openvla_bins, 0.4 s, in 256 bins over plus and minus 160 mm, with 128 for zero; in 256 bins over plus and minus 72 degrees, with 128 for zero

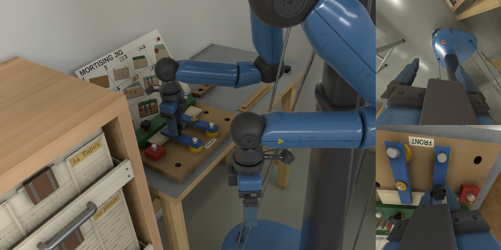R -39 12 1220, 11 80 58, -38 58 -72, 36. L 146 190 863, 11 81 58, 6 -59 81, 94. Base. Camera 1596, -11 -81 -58

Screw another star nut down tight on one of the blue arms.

128 128 128 138 201 180 74 128 128 128 128 128 128 255 128 128 128
